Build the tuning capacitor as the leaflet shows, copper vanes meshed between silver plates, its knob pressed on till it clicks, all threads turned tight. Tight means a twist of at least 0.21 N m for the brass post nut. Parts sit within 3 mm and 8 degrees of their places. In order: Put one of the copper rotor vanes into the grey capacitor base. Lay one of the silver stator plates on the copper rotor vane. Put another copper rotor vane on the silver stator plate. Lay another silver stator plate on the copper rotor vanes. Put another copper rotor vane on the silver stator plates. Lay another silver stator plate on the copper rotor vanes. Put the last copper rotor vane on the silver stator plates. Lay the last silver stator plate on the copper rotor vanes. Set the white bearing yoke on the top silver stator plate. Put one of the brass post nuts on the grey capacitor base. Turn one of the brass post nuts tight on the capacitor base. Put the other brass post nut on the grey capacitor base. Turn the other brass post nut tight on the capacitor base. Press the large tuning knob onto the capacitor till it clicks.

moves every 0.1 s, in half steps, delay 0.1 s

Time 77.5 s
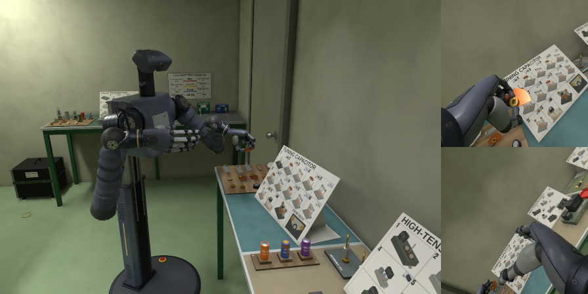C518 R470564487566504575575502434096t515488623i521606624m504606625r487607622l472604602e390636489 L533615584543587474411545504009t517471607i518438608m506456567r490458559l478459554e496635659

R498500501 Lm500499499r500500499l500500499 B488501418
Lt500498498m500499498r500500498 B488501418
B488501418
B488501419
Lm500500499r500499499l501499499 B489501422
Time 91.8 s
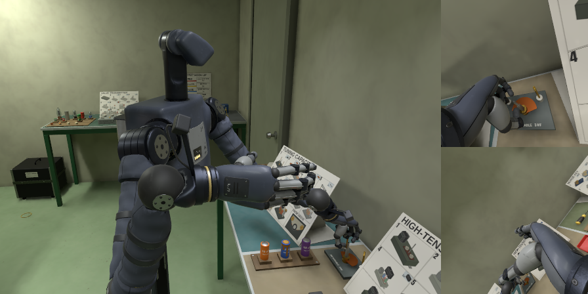C518 R528550379562504579579501438096t515488623i521606624m504606625r487607622l472604602e451622375 L609659465514598488411507455017t517476607i517431607m506457574r490460566l479461559e536627526

L501470503t500499500
L495448508497508493500t500497499i500503499m500500499r500499499l500500499
L488426519493516489500t501500500i500500501m500500501r500499500l500500501
L483408527491522485500t500498499i500502500m500500499l500500499e505500560
L481398530490524482500t500501500i500500501m500500501r500500501l500500501e509494565
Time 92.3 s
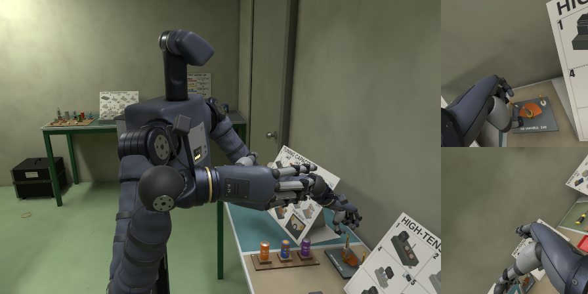C518 R528550378562504579579502438096t515488623i521606624m504606625r487607622l472604602e451622375 L608645467518597483408511461015t517474606i517432608m506457574r490460565l479461559e537627531

L482396531491524480500e510490563
L483398534492524479500t500501500e509488560
L482402543493522481500e507486564
L481410557494518484500e505482567
L482422574496512488500e501480574
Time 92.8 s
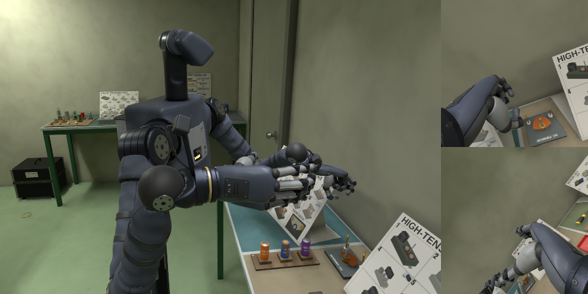C518 R528550378562504579579502438096t515488623i521606624m504606625r487607622l472604602e451622375 L603617477531591471405526480015t517475606i517432608m506457574r490460566l478461560e539624548

L482436588498506492500e493478578
L484452596
L485466602502498501500
L487478607502494504500
L488486608504492505500
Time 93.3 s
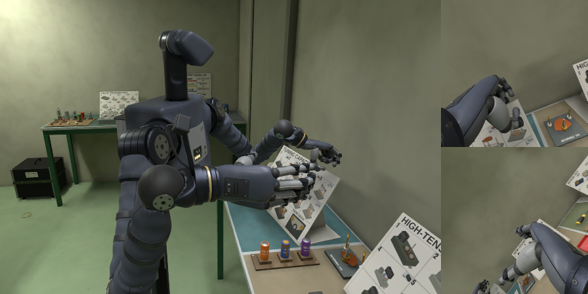C518 R528550379562504579579501438096t515488623i521606624m504606625r487607622l472604602e451622375 L599603502534589469406530483015t517475606i517432608m506457574r490460566l478461560e536619570

L488490608503490507500
L487492610503490507500
L487492610505490508500
L488490608506490506500
L488490608504490505500
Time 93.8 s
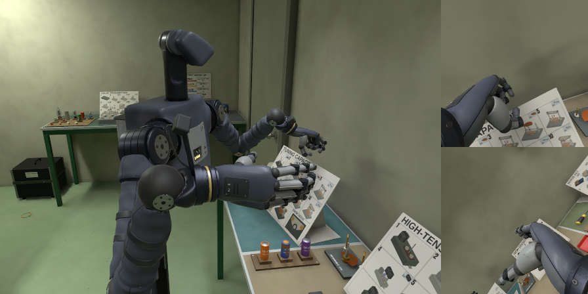C518 R528550379562504579579501438096t515488623i521606624m504606625r487607622l472604602e451622375 L595601532531592475406525476015t517475606i517432608m506457574r490460566l478461560e521611591

L488490608504490505500
L487490610506488506500
L489490611504488505500
L488490608503488507500
L488490608505488508500
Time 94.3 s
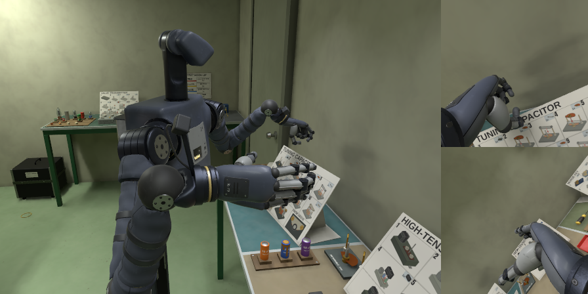C518 R528550379562504579579501438096t515488623i521606624m504606625r487607622l472604602e451622375 L591598559529594480408522469015t517475606i517432608m506457574r490460566l478461560e505611598

L485494609506488506500
L481500609504488505500
L475506607504484505500
L470512604504480505500e465506499
L465520601502478504500e460510496
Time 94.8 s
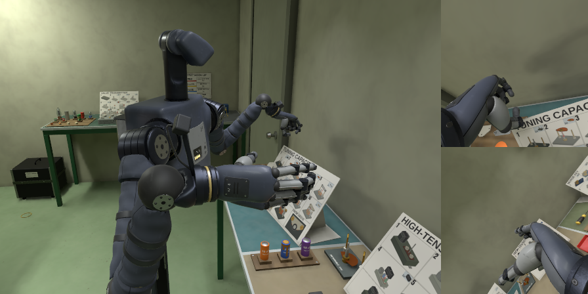C518 R528550379562504579579501438096t515488623i521606624m504606625r487607622l472604602e451622375 L585598592526596487412518457015t517475606i517432608m506457574r490460566l478461560e497613598

L460528598502476504500
L452536590502474504500
L448544583502472504500
L444550578501470503500
L442554577501468503500
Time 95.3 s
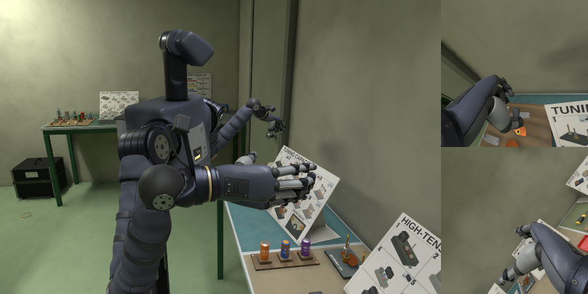C518 R528550379562504579579501438096t515488623i521606624m504606625r487607622l472604602e451622375 L573608617525597494424515437015t517475606i517432608m506457574r490460566l478461560e485618594

L441554574501468503500
L441554574501468503500
L441554574499468502500
L443554575499468502500e468512475
L442554577499468502500
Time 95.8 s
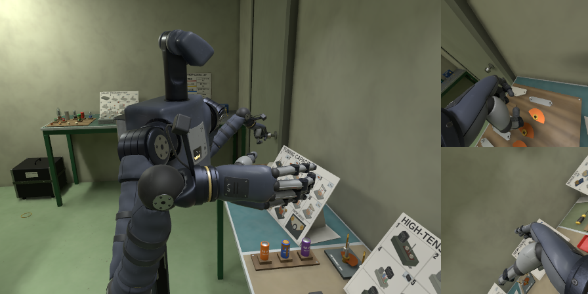C518 R528550379562504579579501438096t515488623i521606624m504606625r487607622l472604602e451622375 L556622637524597500445513417015t517475606i517432608m506457574r490460566l478461560e474624585

L440556576499468502500
L441558574496468502500
L442558572493468503500
L442558572492466505500
L442558572490466508500
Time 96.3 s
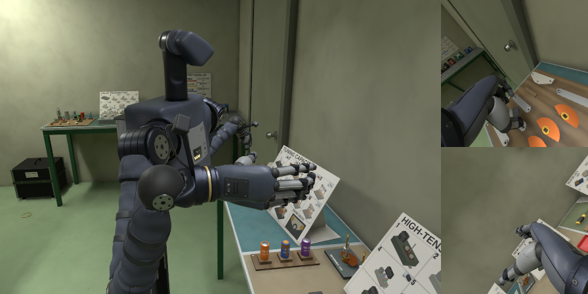C518 R528550378562504579579501438096t515488623i521606624m504606625r487607622l472604602e451622375 L540638658521598502472508404015t517475606i517432608m506457574r490460566l478461560e471626581

L445558572487466509500
L446560570486466510500
L452562562488470511500
L461560551489474510500
L474554533494482506500
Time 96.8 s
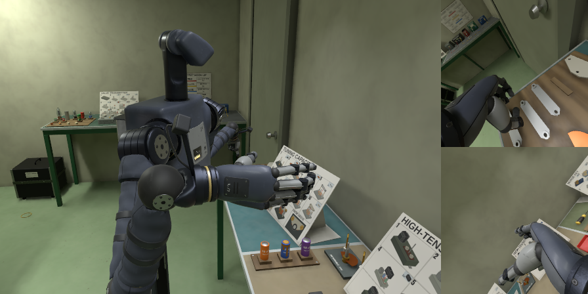C518 R528550379562504579579501438096t515488623i521606624m504606625r487607622l472604602e451622375 L526653674514599496499496400015t517475606i517432608m506457574r490460566l478461560e476624586

L487548518498492503500
L496532507
L499514502
hold
hold
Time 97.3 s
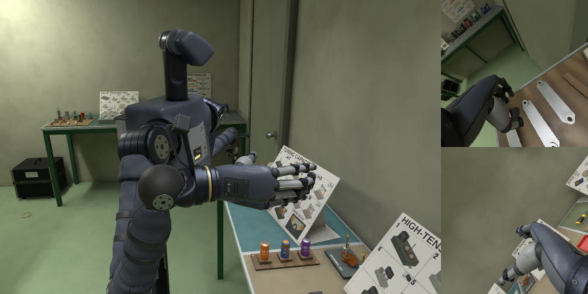C518 R528550379562504579579501438096t515488623i521606624m504606625r487607622l472604602e451622375 L522664679511599494508493401015t517475606i517432608m506457574r490460566l478461560e479623588

hold
L507514500
L513528501
L515532502
L512532503
L508534503
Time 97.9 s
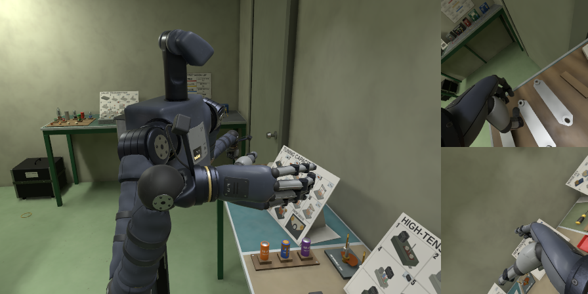C518 R528550379562504579579501438096t515488623i521606624m504606625r487607622l472604602e451622375 L524669679511599494508493401015t517475606i517432608m506457574r490460566l478461560e481623588

L502532501
L500524500
L500516500
hold
hold
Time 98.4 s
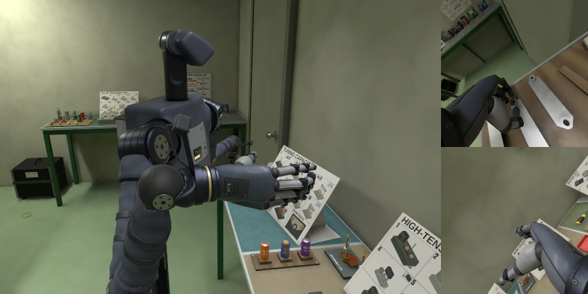C518 R528550379562504579579501438096t515488623i521606624m504606625r487607622l472604602e451622375 L525676680511599494508493401015t517475606i517432608m506457574r490460566l478461560e483624587

Lt501496501i501505500
hold
Lt500496500i500506499
Lt500497500i500506500
hold
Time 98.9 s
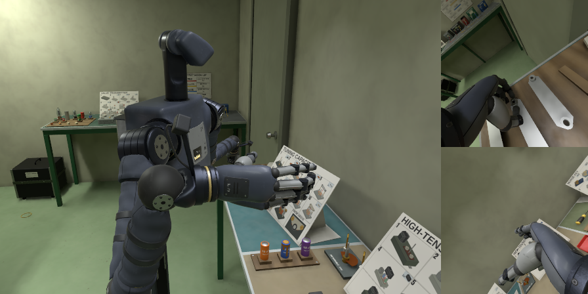C518 R528550378562504579579501438096t515488623i521606624m504606625r487607622l472604602e451622375 L525676680511599494508493401010t518471607i518437608m506457574r490460566l478461560e483624587

Lt500498500i501505500
Lt500501499i500501499
Lt500499498i500503498m500500499r500500499l500500499
Lt501496498i501505497m500500497r500500497l501500497
Lt501494498
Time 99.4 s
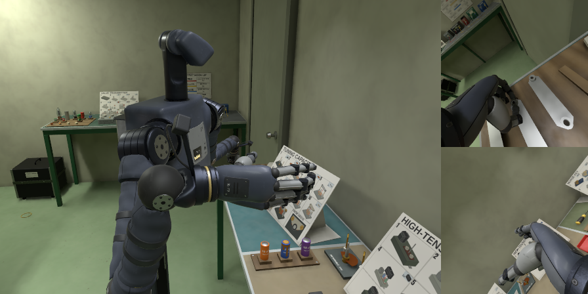C518 R528550379562504579579501438096t515488623i521606624m504606625r487607622l472604602e451622375 L525676680511599494508493401006t517470606i518441608m507457574r490460566l478461560e483624587

Lt500494498i501506497m500500497r500500497l501499497
L500496500i501507497m500500497r500500497l501500497
L500490500m500500497r500500497l500500498
L500482500m500500497r500500497l500500498
L500478500
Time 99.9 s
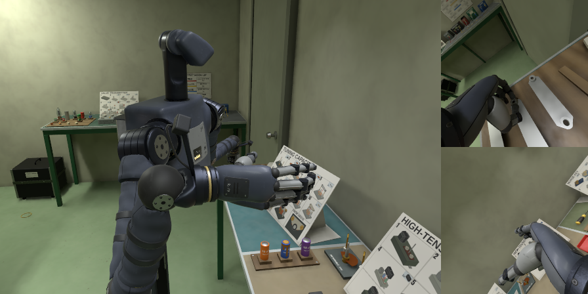C518 R528550379562504579579501438096t515488623i521606624m504606625r487607622l472604602e451622375 L525675680511599494508493401004t518467606i518441609m507457569r490460561l479461555e483624587

L500474500m500500497r500499497l500499498
L500472500
L498484499m500500497l500499498
L500494500i502508496r500499498
L500500500
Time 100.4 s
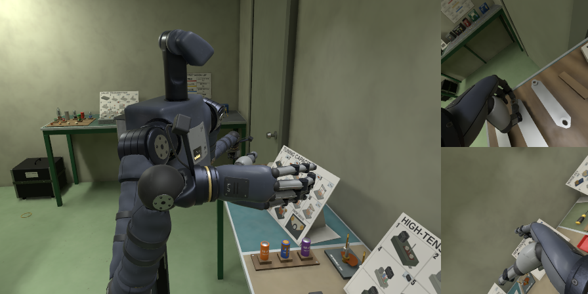C518 R528550378562504579579501438096t515488623i521606624m504606625r487607622l472604602e451622375 L525669680511599494508493401004t518467606i518441609m507456565r490459558l478459552e482623588

Lm500499499r499499499l500499499
L501496498500502500500
L506478490500504500500t500498499i501507496m500499499r500498499e487498501
L515456481501508498500t500499499i500506496r500499500
L528442463502516497500i500506497
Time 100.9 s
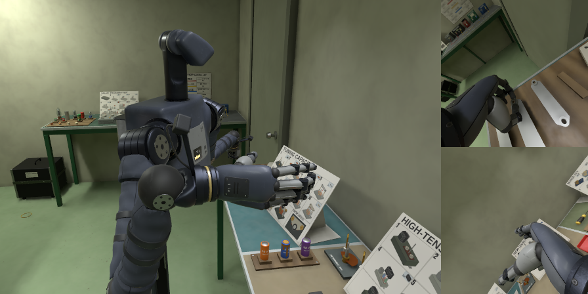C518 R528550379562504579579501438096t515488623i521606624m504606625r487607622l472604602e451622375 L526667679511599494506493400004t518467606i519441609m507455563r490458556l478458551e481623588

L539438446503522495500m500500501r500500501l501501501
L546438435506526494500t499499499i501505497m500500502r500500501
L552436429506528494500r500501502l501501501
L555436428506528494500m500500502l500500501
L554436430504530493500l500500501
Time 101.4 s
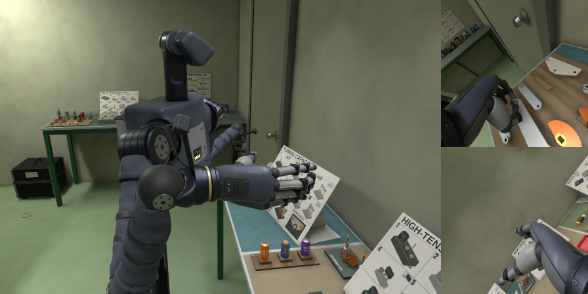C518 R528550379562504579579501438096t515488623i521606624m504606625r487607622l472604602e451622375 L535653667514599496489498401005t518468606i518441608m507455564r490457557l479459552e476626584

L555436428504530493500t500500499r500500501l500500501
L553436427506530494500
L553436427506530494500t500499500m500501501
L555438428506530494500t500499500i501504498e507492511
L554436430506528494500l501500501e511490516
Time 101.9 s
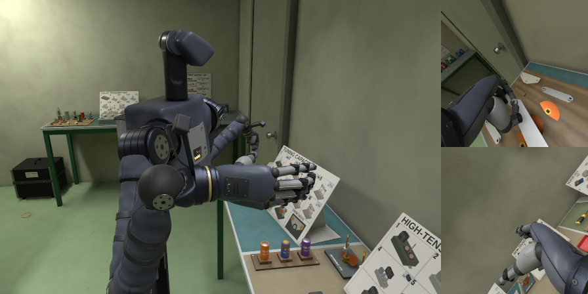C518 R528550379562504579579501438096t515488623i521606624m504606625r487607622l472604602e451622375 L551633645518598498460506409005t518468606i518441608m507456566r490458559l478459553e476626583

L554436430506528494500r500500501e517488518
L554436430508530495500
L555436428508530495500
L553438427508528495500
L552436429508528495500
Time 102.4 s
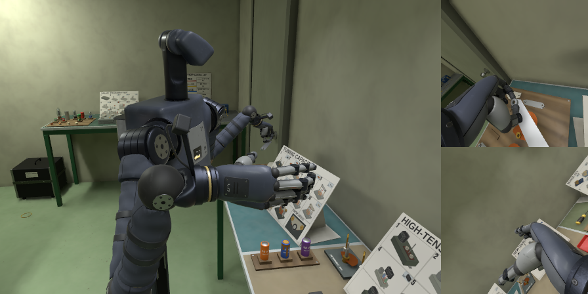C518 R528550379562504579579501438096t515488623i521606624m504606625r487607622l472604602e451622375 L565618628522598500439513422005t518468607i519441608m507456567r490458560l479459554e481623588

L554436430508528495500
L554436430508528495500
L553438427509528494500
L551438426509528494500
L551442423508528495500e552454533
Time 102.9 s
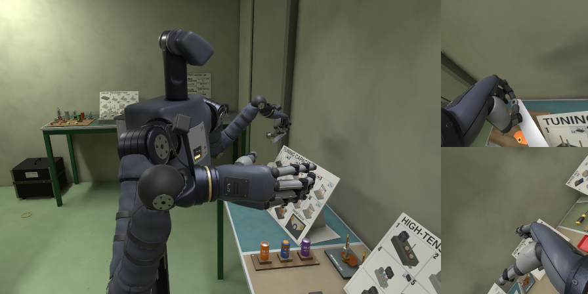C518 R528550379562504579579501438096t515488623i521606624m504606625r487607622l472604602e451622375 L580600609526597502422522442005t518468607i519441608m507456567r490458560l479459554e493616596

L548448417507526497500e551450532
L543462409505524496500e549454524
L539472404502520497500
L533486400499516497500
L526494396497514498500
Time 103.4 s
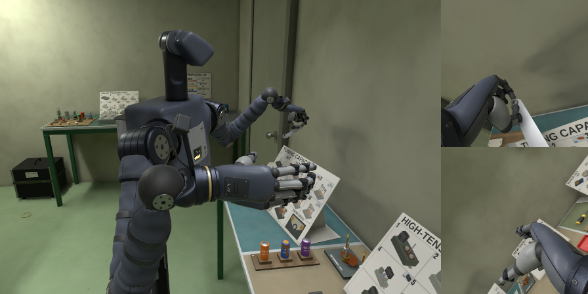C518 R528550379562504579579501438096t515488623i521606624m504606625r487607622l472604602e451622375 L593587586530596502411528464005t518468607i519441608m507456567r490458560l479459554e507603603

L520506394494510498500
L517514395494508498500
L514520395492506497500
L510522398491506499500
L510522402491504499500
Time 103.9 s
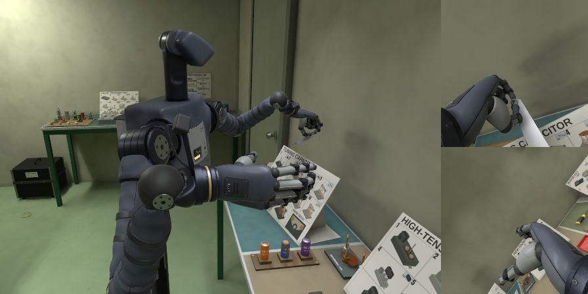C518 R528550379562504579579501438096t515488623i521606624m504606625r487607622l472604602e451622375 L600589554531595495408528472005t518468607i519441608m507456567r490458560l479459554e519590606

L510522405491504499500
L511522400491504499500
L512524394491506499500
L512524392491506499500
L509524392493506500500
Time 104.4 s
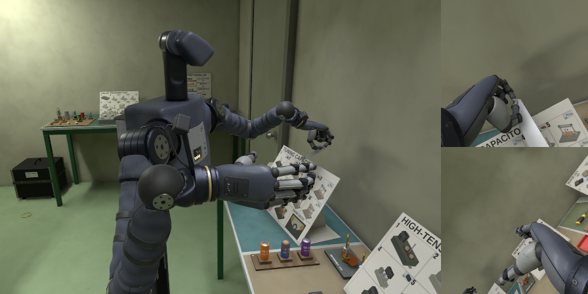C518 R528550379562504579579502438096t515488623i521606624m504606625r487607622l472604602e451622375 L603595527531594487407527474005t518468607i519441608m507456567r490458560l479459554e537595593

L508524394493506500500
L510524395491504499500
L511524396492504497500
L511524396492504497500
L510526395491504499500e520518420
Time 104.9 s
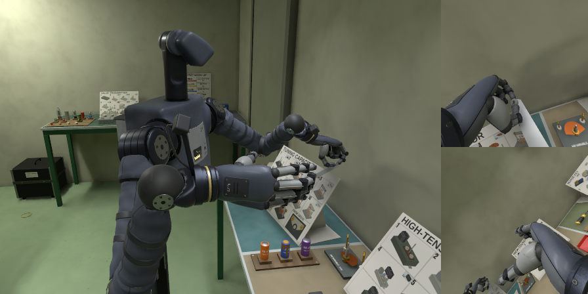C518 R528550379562504579579501438096t515488623i521606624m504606625r487607622l472604602e451622375 L606602498531593479406526476005t518468607i519441608m507456567r490458560l479459554e549606568

L509526397491506499500
L509522404494506498500
L507520414494504498500
L506512442
L502504478
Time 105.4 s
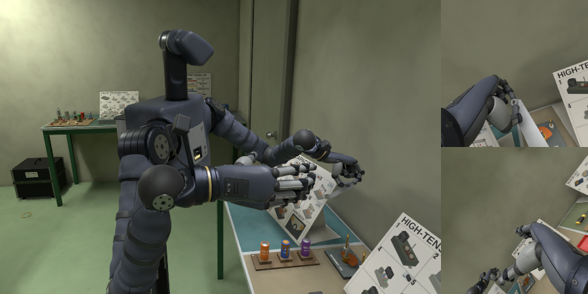C518 R528550378562504579579502438096t515488623i521606624m504606625r487607622l472604602e451622375 L609608473530591473406525479005t518468607i519441608m507456567r490458560l479459554e553611547

hold
hold
hold
hold
hold
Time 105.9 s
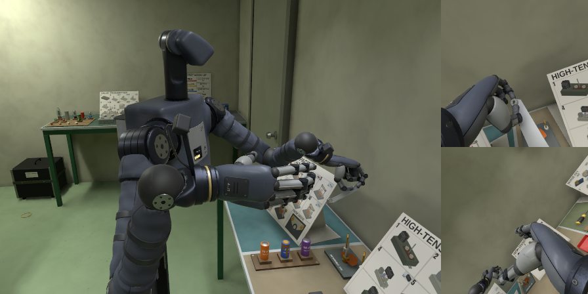C518 R528550379562504579579501438096t515488623i521606624m504606625r487607622l472604602e451622375 L609608468531591471406525479005t518468607i519441608m507456567r490458560l479459554e553611545

L498504496e504494500
L496508488501500503500e508490498
L492514479502500504500e513486491
L487520468501500506500e517482485
L482528460503498507500e520476480
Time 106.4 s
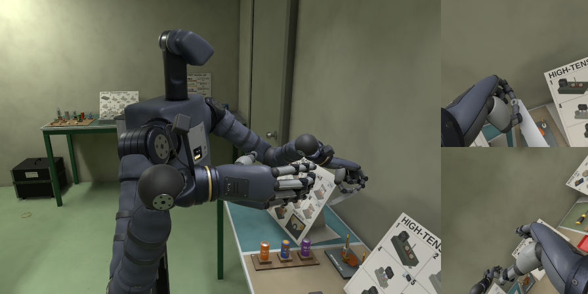C518 R528550379562504579579501438096t515488623i521606624m504606625r487607622l472604602e451622375 L608610465529591472405524479005t518468607i519441608m507456567r490458560l479459554e555609544

L480534457504494509500e524466473
L477540457504490512500e528458468
L475546461506486513500e529452462
L475550468506478516500e531444455
L481550478505468518500e530436453
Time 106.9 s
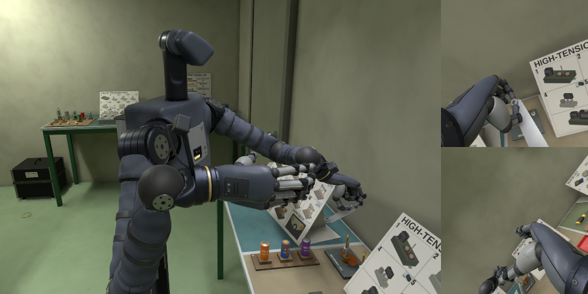C518 R528550378562504579579501438096t515488623i521606624m504606625r487607622l472604602e451622375 L603619455523594476405517474005t518468607i519441608m507456567r490458560l479459554e561600537

L489548495504458519500e528428452
L499538513503450521500e523426456
L509524527502448520500e519430467
L516512534500448519500e514436478
L520504539499450516500e510442488
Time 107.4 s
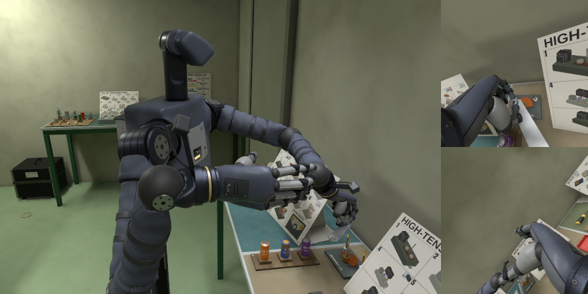C518 R528550378562504579579502438096t515488623i521606624m504606625r487607622l472604602e451622375 L600632454514598487419504442005t518468607i519441608m507456567r490458560l479459554e568581525

L521496537496454514500e509446489
L522490536495458511500e507456497
L520486532496464510500e504466500
L516488527497472508500e504470498
L512490519498482506500e503478499
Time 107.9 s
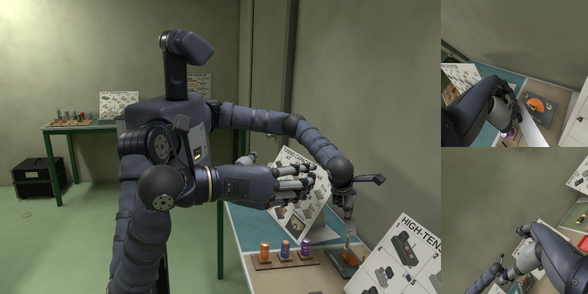C518 R528550378562504579579501438096t515488623i521606624m504606625r487607622l472604602e451622375 L606631464506599488454492412005t518468607i519441608m507456567r490458560l479459554e570568523

L505494510501490503500e500490500
L502498504e499496502
L500500500500500500500
hold
hold
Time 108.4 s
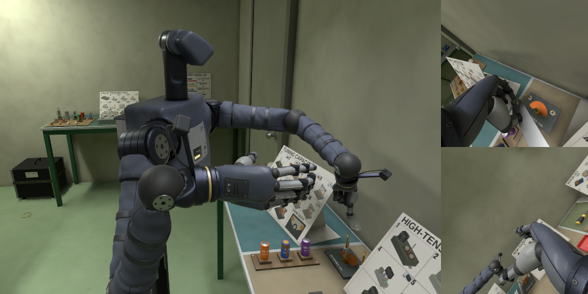C518 R528550378562504579579502438096t515488623i521606624m504606625r487607622l472604602e451622375 L607630467505599489463491408005t518468607i519441608m507456567r490458560l479459554e570565523

L502518511507492497500
L505538522515482495500
L508550529517474492500
L513550532515470491500
L516542531507468493500
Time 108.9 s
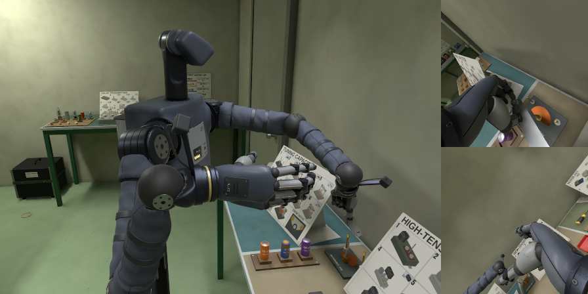C518 R528550379562504579579501438096t515488623i521606624m504606625r487607622l472604602e451622375 L608635470508600496471498404005t518468607i519441608m507456567r490458560l479459554e569570520

L514534526498470492500
L512534519496478495500
L509536513497488498500
L504526505497494498500
L502512501
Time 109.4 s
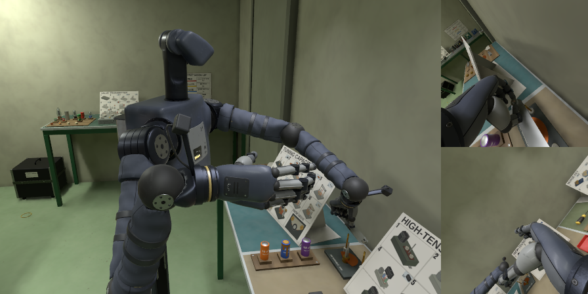C518 R528550379562504579579501438096t515488623i521606624m504606625r487607622l472604602e451622375 L612648478514599502496502400005t518468607i519441608m507456567r490458560l479459554e568577517

L500504500
hold
hold
L503516502494500501500
L506530502490500505500
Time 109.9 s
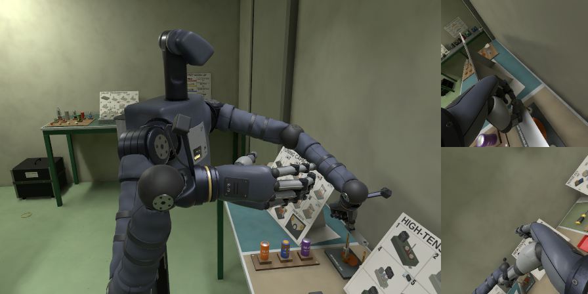C518 R528550378562504579579501438096t515488623i521606624m504606625r487607622l472604602e451622375 L613649478515599501497501400005t518468607i519441608m507456567r490458560l479459554e567578517

L508538503490500505500e498512503
L505536503493500503500
L502528501
L498518499
L498510499498500499500
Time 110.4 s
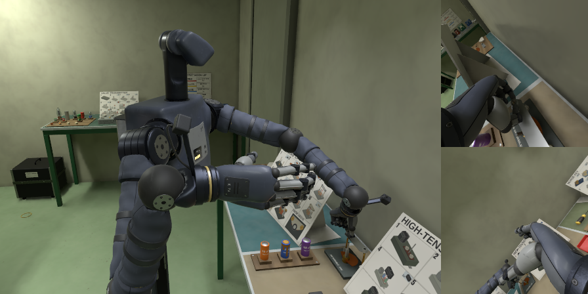C518 R528550379562504579579502438096t515488623i521606624m504606625r487607622l472604602e451622375 L614658478511599494497495400005t518468607i519441608m507456567r490458560l479459554e566582517

hold
Lt499498498i500503499
hold
hold
L500506500
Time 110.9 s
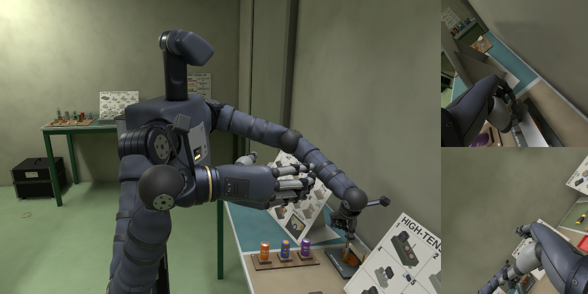C518 R528550379562504579579501438096t515488623i521606624m504606625r487607622l472604602e451622375 L614660478512599494497494400005t518468606i518441608m507456567r490458560l479459554e566583517

L499514502
L499520502
L499520502
L499514502
hold
